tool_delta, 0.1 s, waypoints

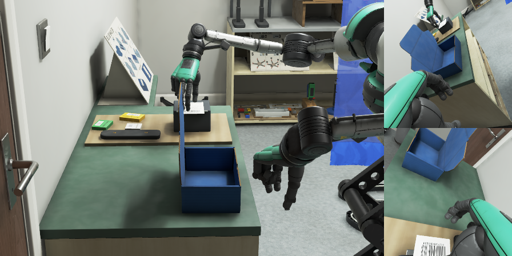R -10 559 1738, 0 100 0, -35 0 -94, 68, tips 15 5 124, 23 88 125, 6 88 125, -10 40 66, -22 39 59. L 167 513 1013, -5 99 13, 32 14 -94, 44, tips 14 -17 124, 24 -77 125, 6 -76 125, -10 -40 66, -22 -39 60. Base. Camera 682, 0 35 94, 100 1 0

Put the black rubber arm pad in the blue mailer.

R500500500500500499500t500501500i500500500m500500500r500500500l500500499 L499500500500500501499t500499500i500500500m500499500r500499498l500500500 B505472525
